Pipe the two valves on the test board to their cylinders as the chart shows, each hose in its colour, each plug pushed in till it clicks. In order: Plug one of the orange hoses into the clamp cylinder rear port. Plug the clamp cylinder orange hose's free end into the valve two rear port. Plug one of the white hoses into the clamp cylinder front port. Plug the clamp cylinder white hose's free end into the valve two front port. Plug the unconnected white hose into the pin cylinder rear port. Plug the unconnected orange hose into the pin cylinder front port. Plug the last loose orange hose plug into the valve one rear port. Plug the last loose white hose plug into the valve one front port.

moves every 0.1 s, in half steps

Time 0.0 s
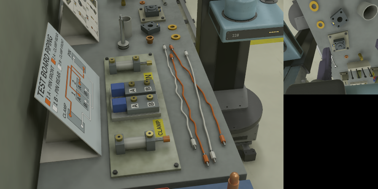C539 R512656639501600499400501491072e585581664

R500500500500500500460
R501504482500500500460
R505512455500502500460
R511520424498506500460
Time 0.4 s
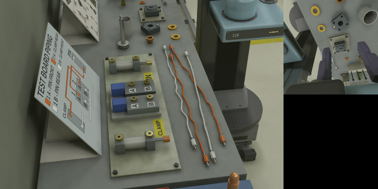C539 R512658632501600499400501492036e584581663

R515526399496512499469
R517530382494520499500
R516532378492526499500
R517532380490532498500
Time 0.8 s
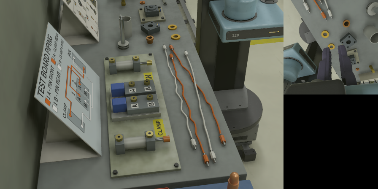C539 R516664607501600494400502508013e578584655

R517534380487540496500
R516534378485544494500
R515534381485546492500
R514534379484548490500
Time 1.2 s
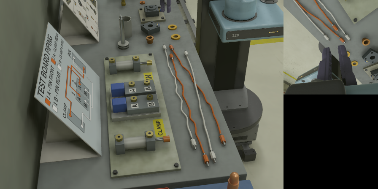C539 R519672581503599484409510540013e573589642

R514536379486548490500
R515534381486548488500
R515534383484548486500
R513536383484548484500
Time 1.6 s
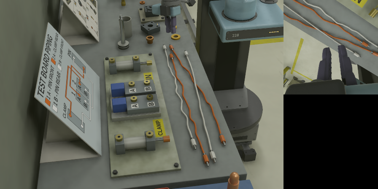C539 R523680554505596472431523568013e569597628

R514538379485550482500
R512538379485550482500
R512538379485550480500
R511538385484550476500
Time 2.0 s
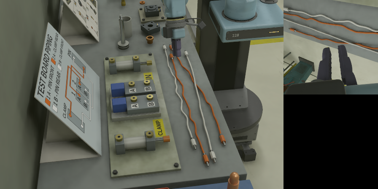C539 R526688528507592461465539585013e567609611

R511540381484554474500
R511540383486554472500
R512538387485552470500
R509538394485550468500
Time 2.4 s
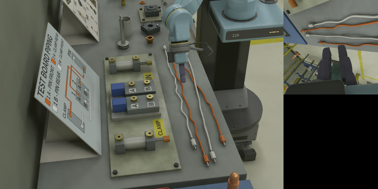C539 R529697503509585449510550586013e567626596

R509538400485550466500
R508538404485550464500
R507536408485548464500
R505530426487540468500
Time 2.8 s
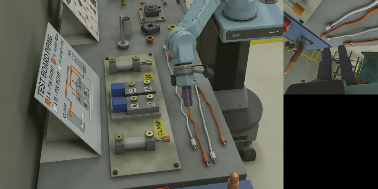C539 R531705482510577438552549570013e566648585

R502522447490530473500
R498514462491524479500
R499516466491522481500
R505520465490526475500
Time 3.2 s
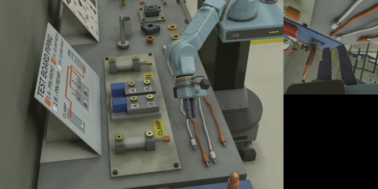C539 R532709474511572431572542555013e565665581

R513524466489534463500
R515526467488538457500
R516526471487538455500
R513526476489534455500
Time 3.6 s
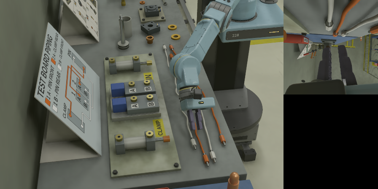C539 R535714467512562422594518529013e565677580

R510518482490526463500
R506520487494520473500
R505516491495512482500
R503514495497506490500
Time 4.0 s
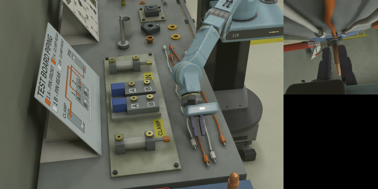C539 R537718465513556418599501516013e565683580

hold
hold
R502500500
R504500499
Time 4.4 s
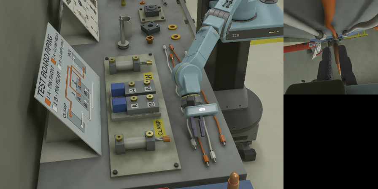C539 R537718465513556418599500515013e565684580

R508498499 B500500498
R512498498500498500500 B500500496
R516500496 B501500495
R519502495500498500500 B501500494
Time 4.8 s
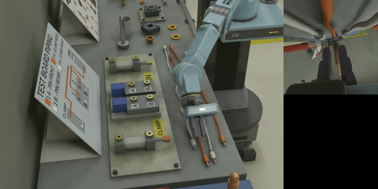C539 R537718464513556418599500515013e565680580

R523500495500496500500 B501500492
R527498494500496500500 B501500491
R531500493500496500500 B501500489
R537500492500496500500 B502500488
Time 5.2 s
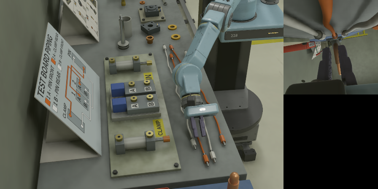C539 R537718465513556418599500515013e565676579

R539500492500494500500 B502500487
R545502489500494500500 B502500486
R547500489500494500500 B502500485
R549498489500494500500 B502500484
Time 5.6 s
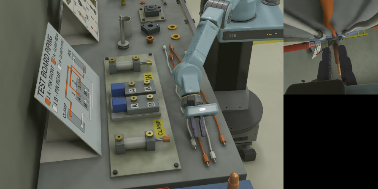C539 R537718464513555418599500515013e564672579

R553500488502492500500 B502501483
R557500490502492500500 B502501481
R559500487500492500500 B502500480
R559500487500492500500 B502500480
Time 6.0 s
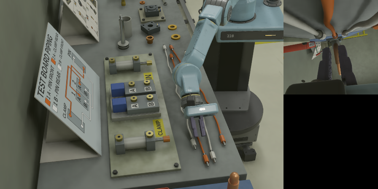C539 R537718465513556418599500515013e564669578

R563500487500492500500 B503500479
R567500486500492500500 B503501479
R567502486500492498500 B503501478
R571498486500490500500 B503500477
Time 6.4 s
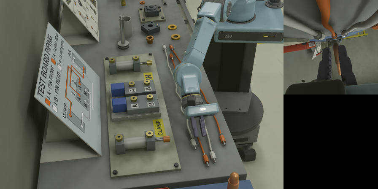C539 R537718465513556418599500515013e562665578

R568500484500490500500 B503501476
R572502483500490500500 B503501475
R572500483500490500500 B503500476
R569500486500490500500 B503501476
